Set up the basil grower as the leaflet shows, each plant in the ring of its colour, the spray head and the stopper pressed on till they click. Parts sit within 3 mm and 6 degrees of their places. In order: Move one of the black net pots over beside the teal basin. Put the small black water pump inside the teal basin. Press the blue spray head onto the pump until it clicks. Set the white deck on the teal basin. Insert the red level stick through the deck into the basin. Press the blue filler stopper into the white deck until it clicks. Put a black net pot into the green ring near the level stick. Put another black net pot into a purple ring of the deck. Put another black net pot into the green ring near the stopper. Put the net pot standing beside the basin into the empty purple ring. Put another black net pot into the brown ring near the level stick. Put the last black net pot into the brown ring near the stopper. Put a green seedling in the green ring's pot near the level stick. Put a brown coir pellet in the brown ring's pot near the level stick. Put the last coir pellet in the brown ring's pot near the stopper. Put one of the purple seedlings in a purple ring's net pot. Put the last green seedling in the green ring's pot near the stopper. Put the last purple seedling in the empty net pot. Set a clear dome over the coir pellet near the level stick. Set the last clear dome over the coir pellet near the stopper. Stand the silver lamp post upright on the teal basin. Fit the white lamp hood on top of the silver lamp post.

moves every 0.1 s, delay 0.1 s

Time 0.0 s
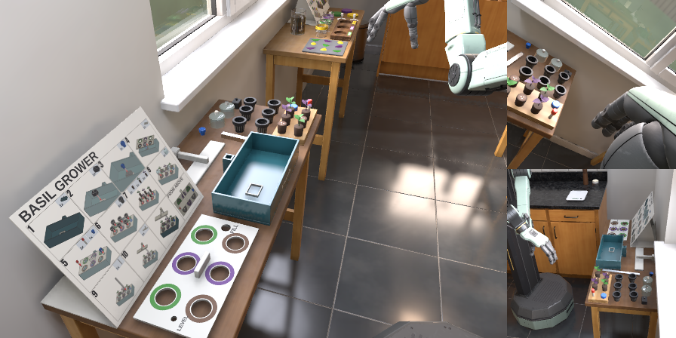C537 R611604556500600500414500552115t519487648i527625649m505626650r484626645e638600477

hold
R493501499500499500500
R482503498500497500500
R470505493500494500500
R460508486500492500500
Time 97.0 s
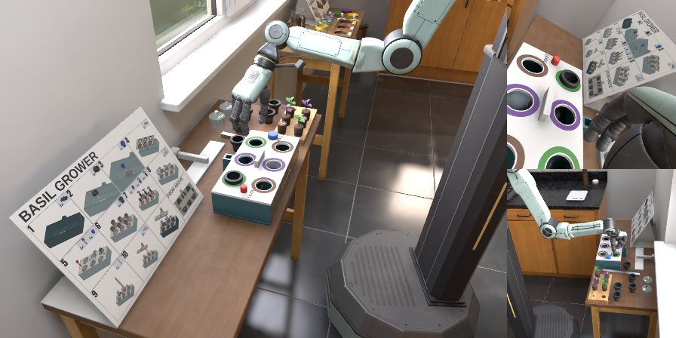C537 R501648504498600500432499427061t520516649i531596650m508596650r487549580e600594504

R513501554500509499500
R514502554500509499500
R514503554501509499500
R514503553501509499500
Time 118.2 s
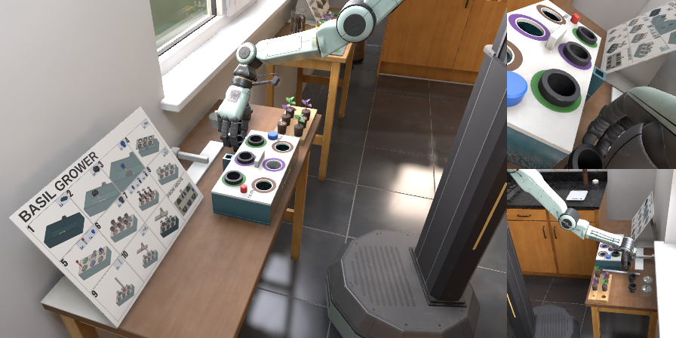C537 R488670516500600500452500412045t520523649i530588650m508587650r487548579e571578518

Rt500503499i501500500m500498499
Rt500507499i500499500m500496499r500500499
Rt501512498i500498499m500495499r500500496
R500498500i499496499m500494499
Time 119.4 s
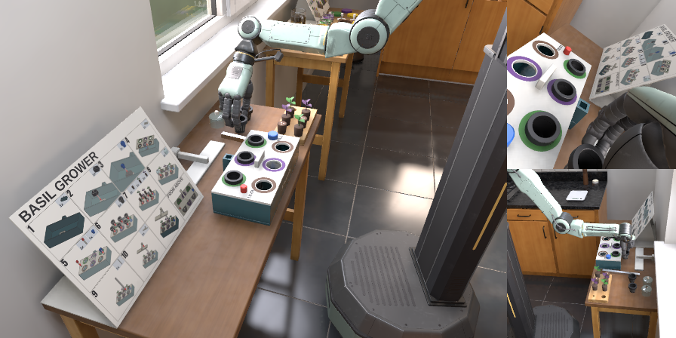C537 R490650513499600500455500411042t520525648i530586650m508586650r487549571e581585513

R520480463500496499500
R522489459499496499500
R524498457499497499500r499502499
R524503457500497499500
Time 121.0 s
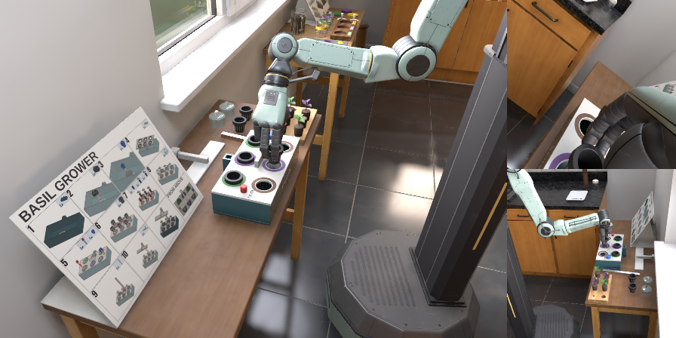C537 R515648469500600500468500405042t520525649i530586650m508586650r486552567e605596496

R500513500499497502500
R500517500
R500517500
R500514500
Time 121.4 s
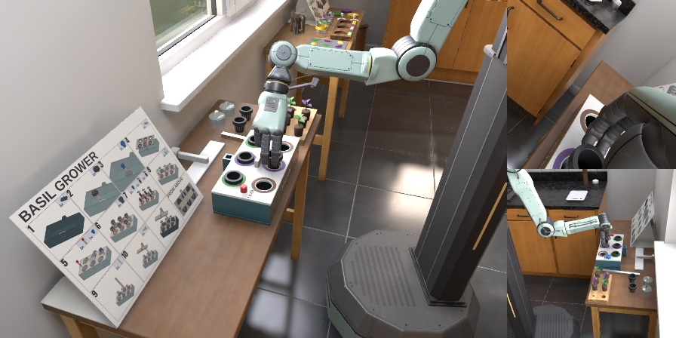C537 R515654469498600499470499404042t520525649i530586650m508586650r486552567e606596496

R500509500
R500504500
hold
hold
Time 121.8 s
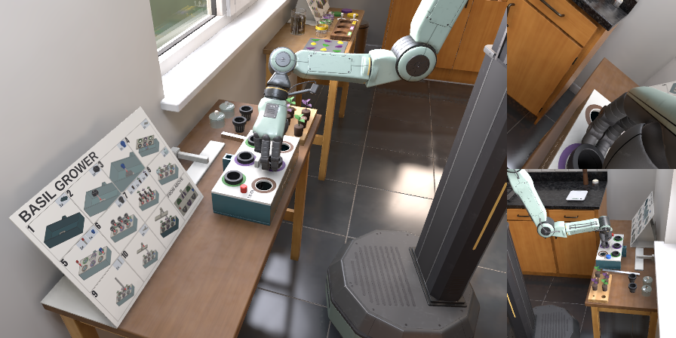C537 R515657469498600499470499404042t520525648i530586650m508586650r486552567e605596496

hold
R500501500
R501501500
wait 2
Rt500508499i500497500
Rt500503500i500499500m500498500
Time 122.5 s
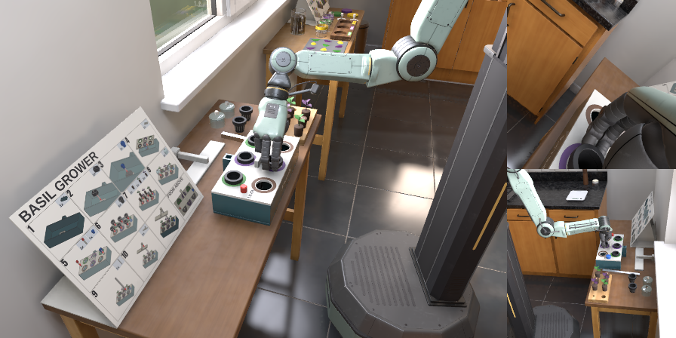C537 R515657469498600499470499404042t520525648i530586650m508586650r486552567e606596496

Rt500499500i500500499m500501500
Ri500501500
Rt500499500
Rt500499500i500501500m500501500
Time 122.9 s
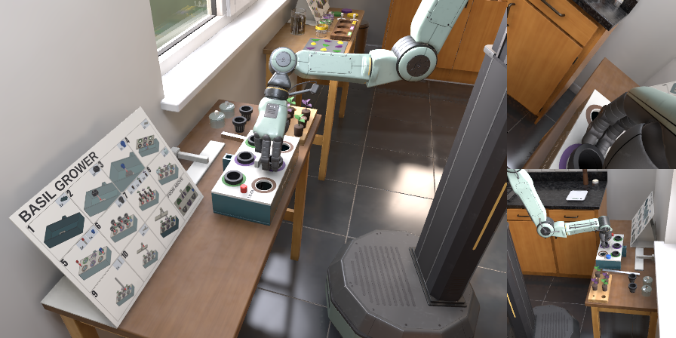C537 R515657469498600499470499404044t520523649i531587649m509587650r486552567e606596496

Rt500497500i500502500m500502500
Rt500493500i500507500m500507500r500499502
Rt500490500i500508500m500509500r500498506
Rt500490500m500506500
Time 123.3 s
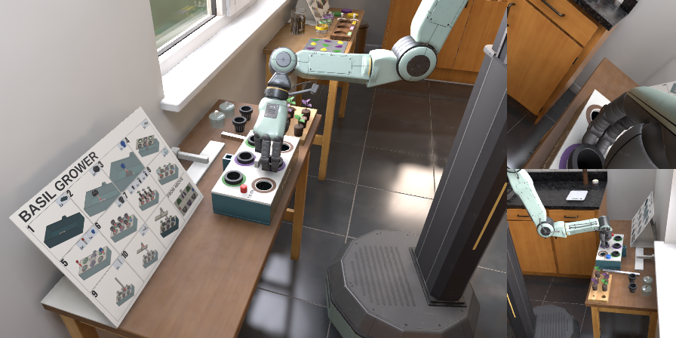C537 R515657469498600499470499404047t520523648i531589650m509589650r486552567e606596496

Rt500492500r501499506
Rr501499506
Rr501499505
R500492501r500499504
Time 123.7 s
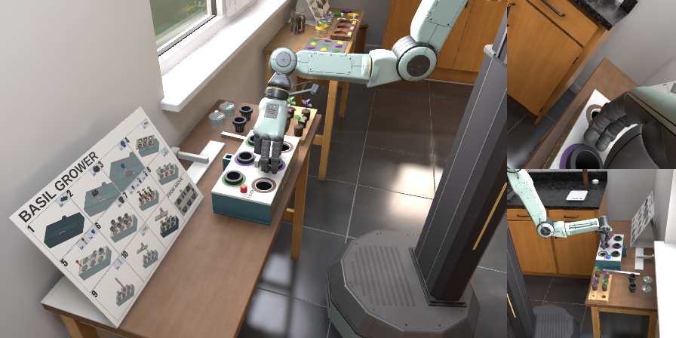C537 R515657469498600499470499405065t519512648i531596650m509596650r487550575e606596496

R499482502t500499500
R495476512499503500500t500504500
R491476526500506500500
R487483538500508499500t500504500
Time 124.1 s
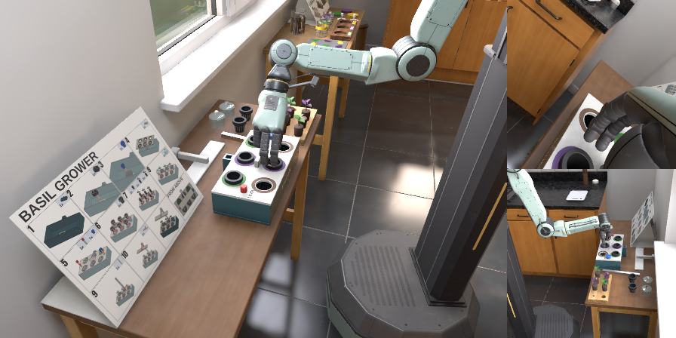C537 R514652470498600499470499405066t519511648i531596650m509596650r487549579e606596497

R485492544500509499500
R484499547500509499500
R483503547501509499500
R484505547501509500500
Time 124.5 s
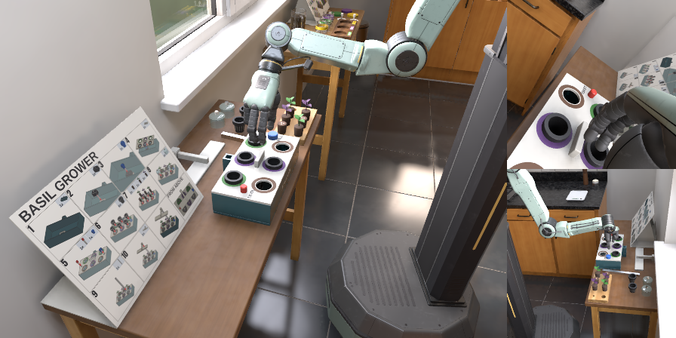C537 R508646490499600498456498410062t520515648i531596650m509596650r487549579e601595502

R485506547501509500500
R484507547501509500500
R484507547501509500500
R484508547501510500500
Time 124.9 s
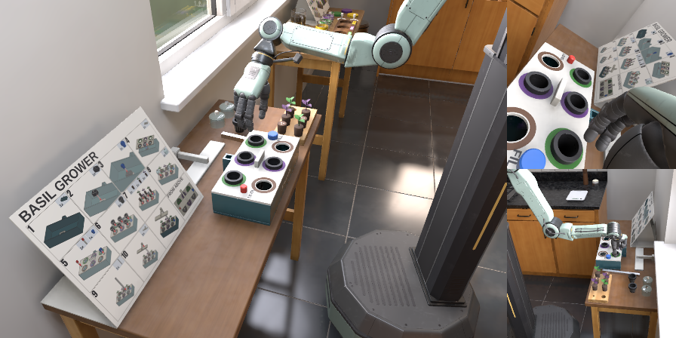C537 R500649511499600499444498417062t520515648i531596650m509596650r487549579e594592509

R484509547501510500500
R485511546501509500500
R485512545501509500500
R487514539502508500500
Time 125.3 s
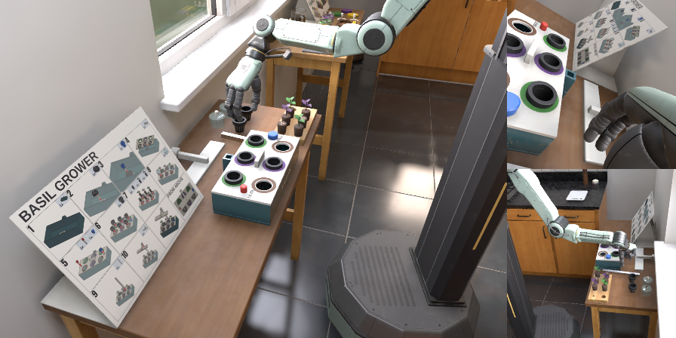C537 R494653532500600499432499426062t520515648i531596650m509596650r487549579e586586519

R489515532502507500500
R493515520501505500500
R497513508
R499509501501501501500
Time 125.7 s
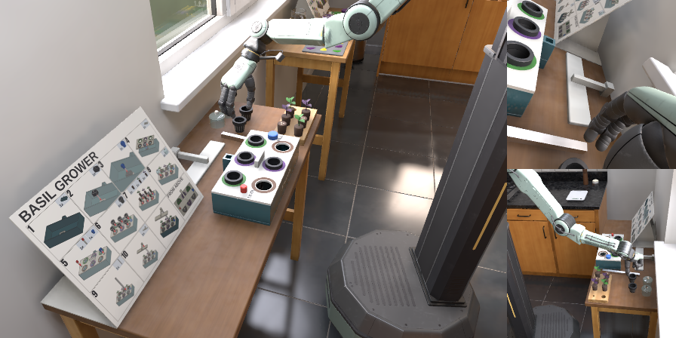C537 R489660547501600499425500434062t520515648i531596650m509596650r487549579e578579527

hold
hold
hold
R500500500
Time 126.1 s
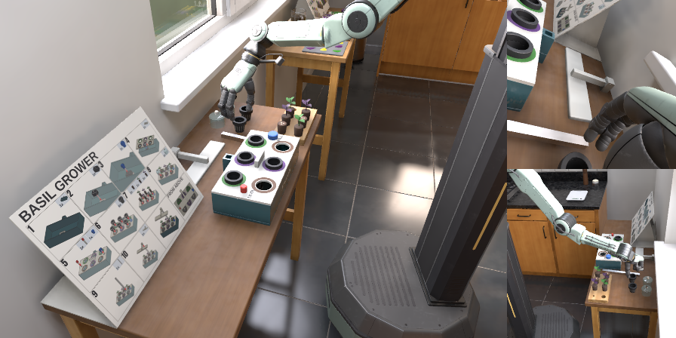C537 R489662547500600500424500435062t520515648i531596650m509596650r487549579e578579528

hold
R500504500
R499513500
R499519500
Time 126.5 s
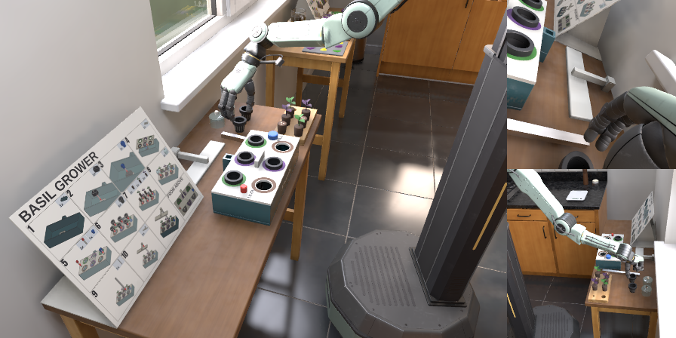C537 R489663547500600500424500435062t520515648i531596650m509596650r487549579e578578528

R500517500
R500511500500500500500
R500505500
R500501500
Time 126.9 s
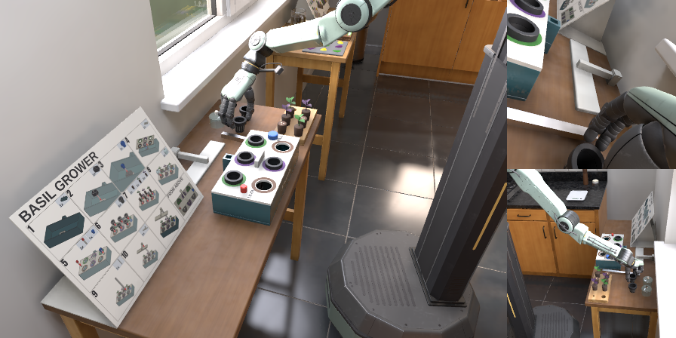C537 R488670547500600500424500434062t520515648i531596650m509596650r487549579e573575530

hold
hold
Rt500503500i500497500m500497500
Rt500505500i500495500m500495500
Rm500495500
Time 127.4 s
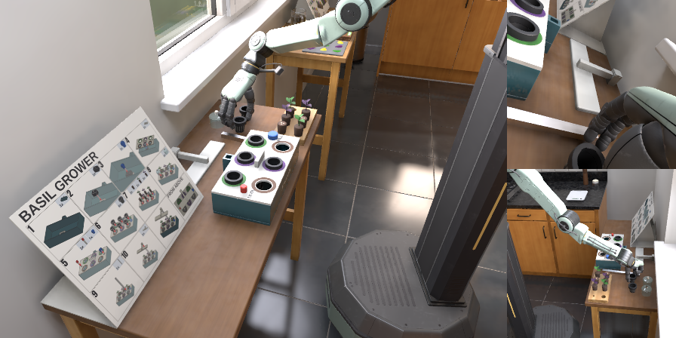C537 R488670547500600500424500434061t520516648i531596650m509596650r487549579e573574531

Rt500504500i500495500m500495500
Rt500504500i500496500m500495500
Ri500496500m500495500
Rt500504500i500496500m500495500
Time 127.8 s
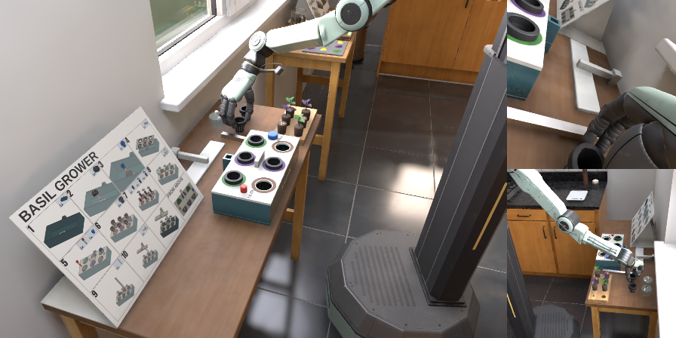C537 R488670547500600500424500434049t520521648i531589650m509589650r487549579e573574531

Rt500504500i500496500m500495500
Rt500499500i500496500m499500500
Rt500501500i500501500m500499499
Rt500506499i500499500m500497499r500500499
Rt500511499i499498500m500495499r500500496
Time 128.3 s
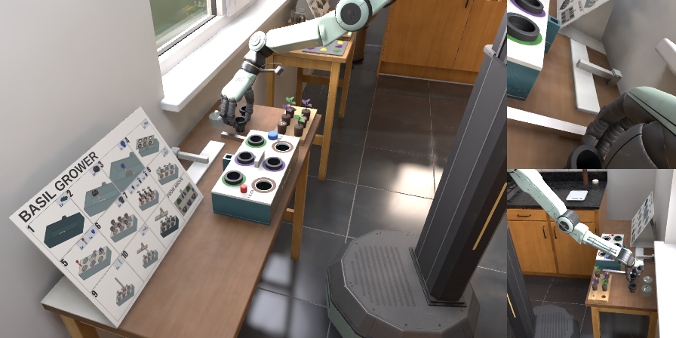C537 R488670547500600500424500434045t520522649i531585650m508586650r487549579e573574531

R500496499t500511498i499496499
R500486499500499500500i499495499m500493498r500500496
R501477496500498500500t501510499i500494499r500500497
R503472489500496500500r500500497
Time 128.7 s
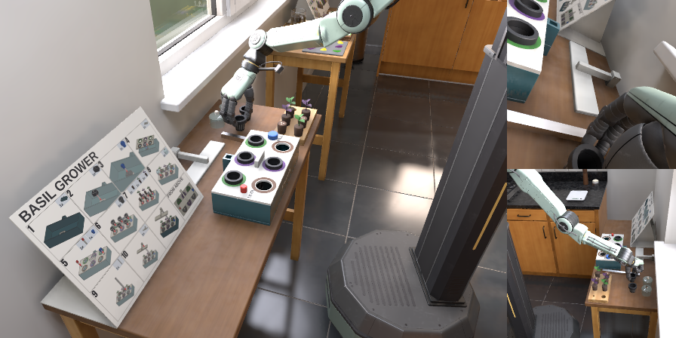C537 R488667547500600500425500434042t520524648i530586650m508586650r487549575e575576529

R503469484500495500500r500501497
R504469477500495499500
R506470467500494499500i499496499r500501497
R508474458499493499500
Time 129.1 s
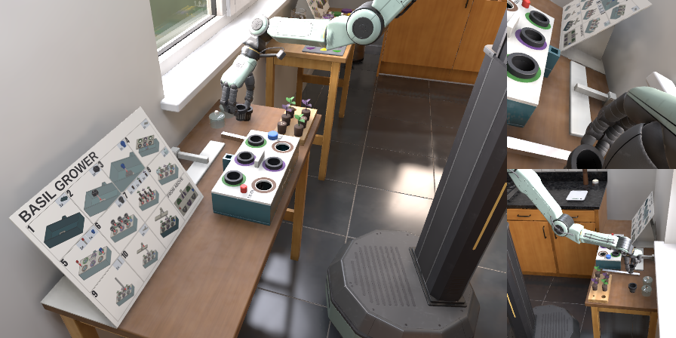C537 R490654540500600501429500429042t520524649i531585650m509585650r487550572e581582523

R509479453499493499500t501511498r500501497
R509483451499493500500
R509487450499493500500
R509490450499494499500
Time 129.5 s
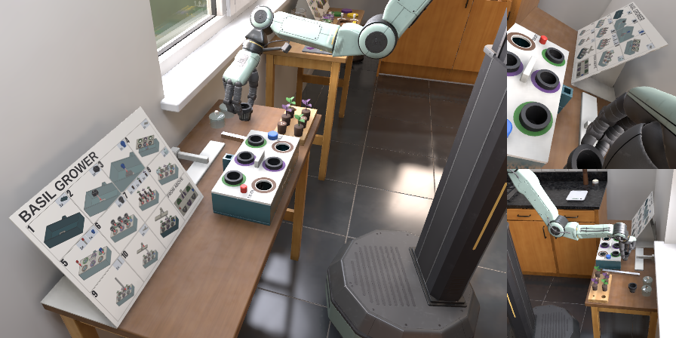C537 R493643520499600501437500422042t520524649i531585650m509585650r487551568e588588513

R510492449499493499500
R510494449500493500500
R510496449500493500500
R509496449499493500500
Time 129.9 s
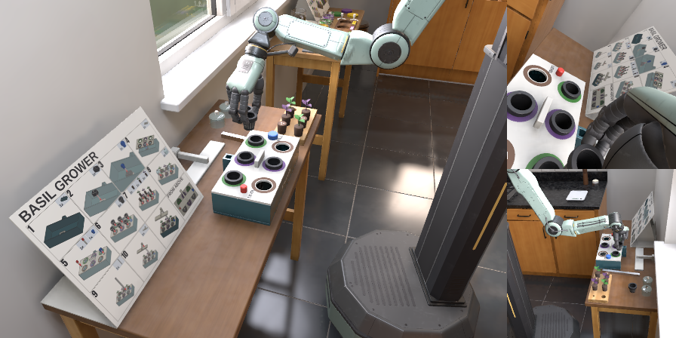C537 R498640498500600501445501416042t520524649i531585650m509585650r487551568e593592505

R509497450499493499500
R509499450499494499500
R510500449499494500500
R510502449499493500500
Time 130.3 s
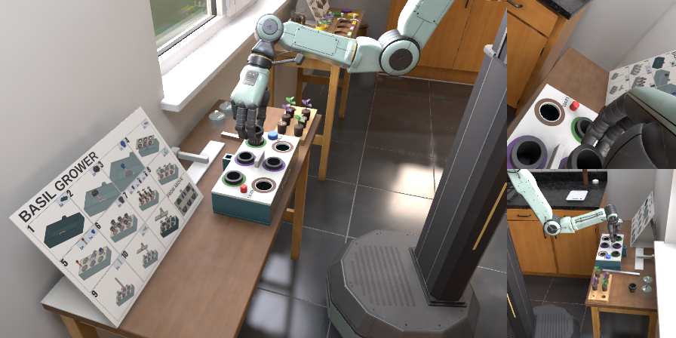C537 R501638478500600501454501411042t520524649i531585650m509585650r487551568e596593498

R510505450499493500500
R508510455499494500500
R506516464499495500500
R504517477499496500500
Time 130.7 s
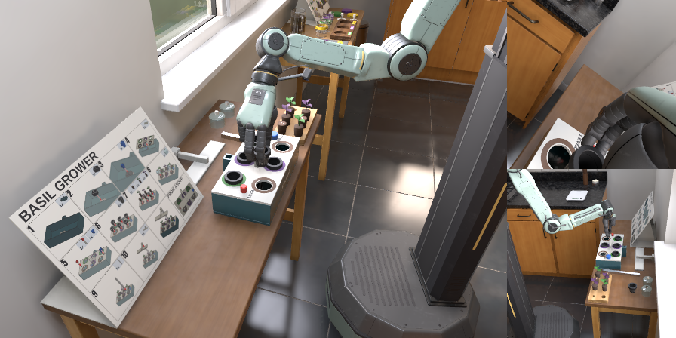C537 R506641453500600501464501407041t520524649i531584649m509585650r487551568e597594492

R502516490
R500511498499499501500
hold
R500501500
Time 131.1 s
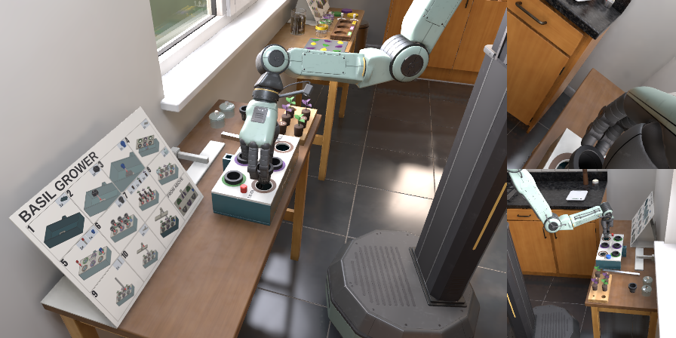C537 R507647446501600501467501406041t520524649i531584649m509585650r487551568e597593490

hold
R500500500
R500504500499500501500
R501511499498500503500
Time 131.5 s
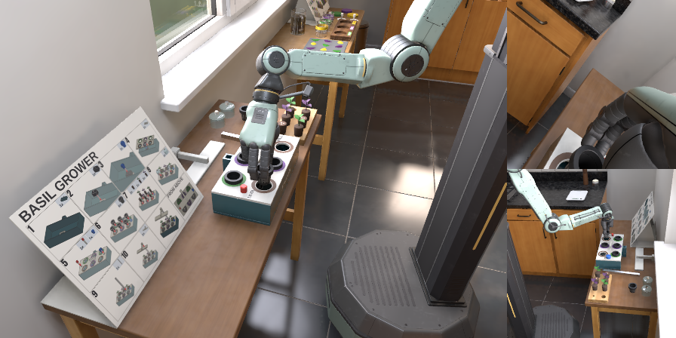C537 R507648446500600500468500405041t520524649i531584649m509585650r487551568e597594490

R502516499498500504500
R501518500
R500515500
R499510500t499510499i500497500m499494499r500501499
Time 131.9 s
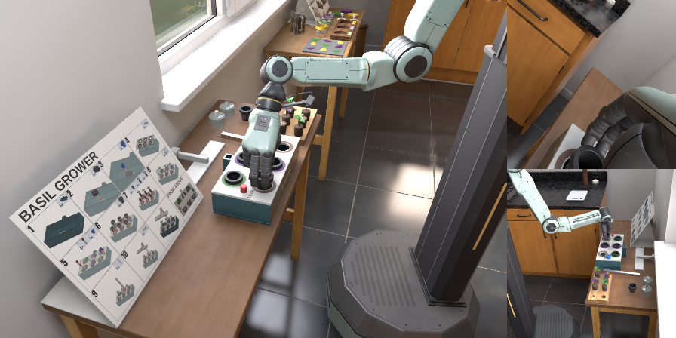C537 R507654446496600498468497405041t520524649i531584649m509585650r487551568e599594490

R500505500
hold
hold
hold
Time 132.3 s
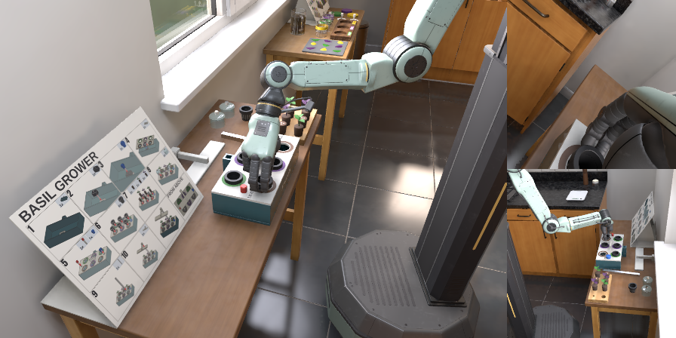C537 R507657446496600498468497405041t520525649i531585650m508585650r487552567e599594490

Rt500509498
Rt500505499i500498500m500497499
Rt499500500i500501500m500501500
Rt500499500
Ri500501500
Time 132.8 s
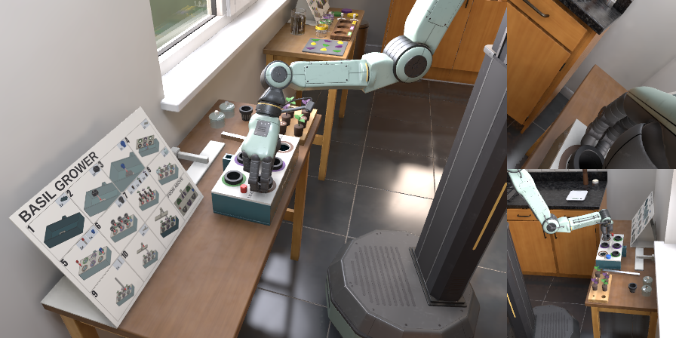C537 R507657446496600498468497405042t520524649i531585650m508586651r487552567e599594490

Rt500499500i500501500m500501500
Rt500498500i500502500
Rt500494500i500506499m500506499r500499501
Rt500490500i500508500m500509499r500498506
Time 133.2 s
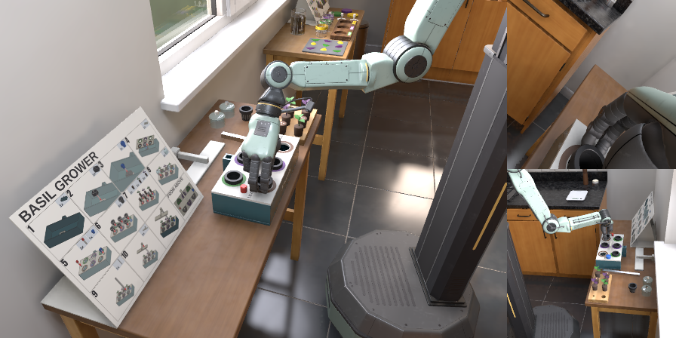C537 R507657446496600498468497405046t520523649i531588650m508589651r487552567e599594490

Rt500488500i500508500
Rt500490500m500504500r500499506
Rt500493500r500499506
Rm500499500r500499506
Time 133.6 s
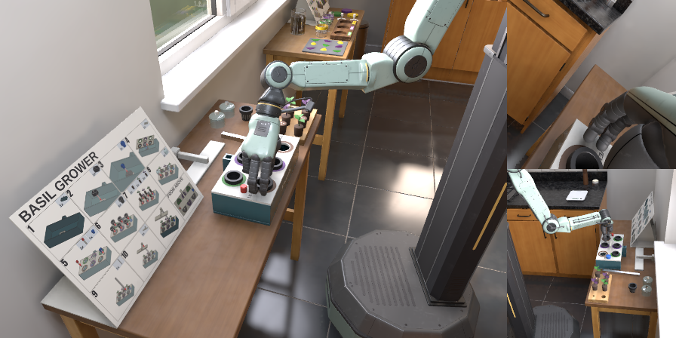C537 R507657446496600498468497405065t519512649i531596650m508597650r487550574e599594490

R500495501t500499500
R500484501
R498477512500502500500t500505500r500500501
R496477529500505499500t500506500
